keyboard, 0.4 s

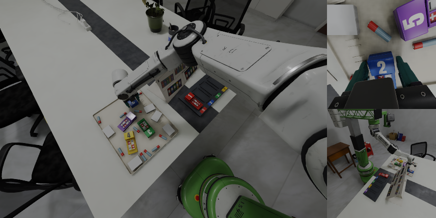R -200 629 342, 0 100 0, -77 0 -64, 66. Base. Head -42 65. Camera 657, 0 91 42, 100 0 0

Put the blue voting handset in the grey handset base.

> x27
